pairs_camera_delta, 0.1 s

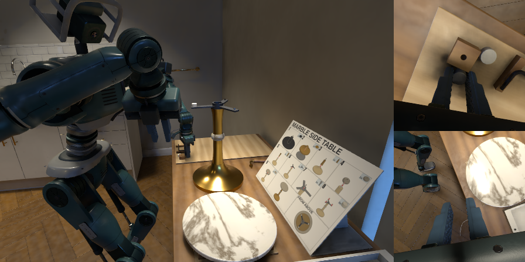R -84 12 513, 6 71 70, 100 -2 -7, 21. L -52 129 1191, 4 94 35, -35 -31 88, 19. Base. Camera 559, -4 -94 -35

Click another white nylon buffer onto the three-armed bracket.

R: position x=+0 y=+0 z=+0 | L: position x=+0 y=-11 z=-3 rotation rx=+0.0 ry=+0.0 rz=-0.1 grip=-19 | base forward=+0 left=+0 turn_left=+0.0
